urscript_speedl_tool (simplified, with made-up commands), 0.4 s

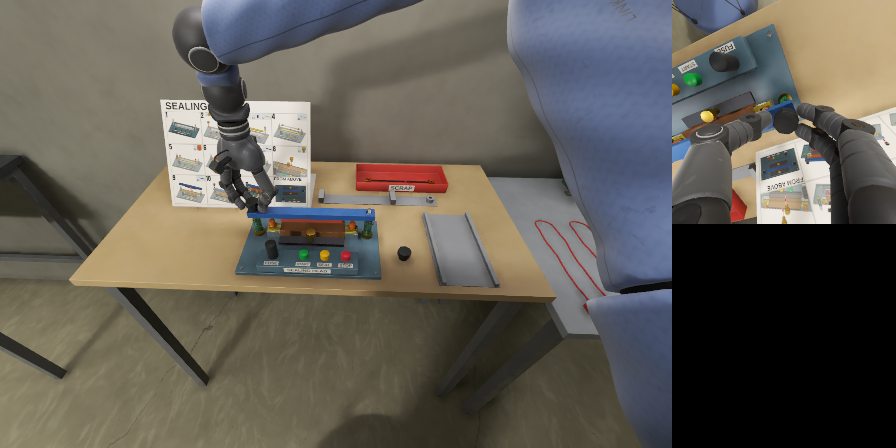R -205 454 554, 0 100 0, -89 0 46, 31, tips 0 -28 177, 15 26 178, -15 26 178. Base. Head -4 43. Camera 573, 0 69 72, 100 0 0

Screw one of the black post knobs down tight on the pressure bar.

speedl(in_tool([-0.004, 0.002, 0.000, 0.01, 0.00, -1.85]), a=5)
rq_move(201)
set_thumb([0.000, 0.000, 0.000])
set_index([0.000, 0.000, 0.000])
set_middle([0.000, 0.000, 0.000])
set_base([0.000, 0.000, 0.000])
set_head([0.00, 0.00])
